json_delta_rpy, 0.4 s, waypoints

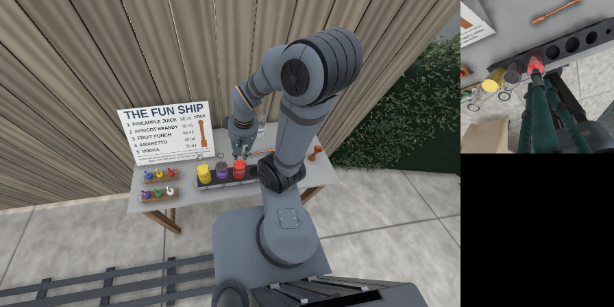R 390 57 222, 0 0 -100, 38 -93 0, 30. Camera 8 158 840, 54 -8 -84, -15 -99 0

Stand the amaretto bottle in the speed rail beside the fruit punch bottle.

{"arm": {"position": {"x": 0.3, "y": -0.1, "z": 1.0}, "rotation": {"roll": 0.0, "pitch": 0.1, "yaw": 0.0}, "grip": 0.54}}
